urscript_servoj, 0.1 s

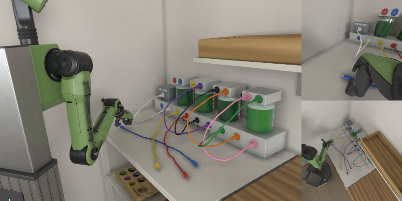R joints -10 1 129 -74 42, 446 -141 26, 25 39 -88, 85 -53 1, 14, tips 18 27 106, 17 67 108, 6 43 74, -10 40 66. Torso joints 736. Base. Camera -625 -700 508, 90 32 -28, 32 -95 -6
servoj([-0.1800, 0.0152, 2.2568, -1.2848, 0.7350])
rq_move(218)
set_thumb([0.018, 0.027, 0.106])
set_index([0.017, 0.067, 0.108])
set_middle([0.006, 0.043, 0.074])
set_ring([-0.010, 0.040, 0.066])
set_torso([0.736])
set_base([0.000, 0.000, 0.0000])

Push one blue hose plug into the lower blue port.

servoj([-0.1793, -0.0012, 2.1792, -1.2088, 0.7241])
rq_move(219)
set_thumb([0.017, 0.027, 0.106])
set_ring([-0.010, 0.041, 0.066])
set_base([0.000, 0.000, -0.0001])
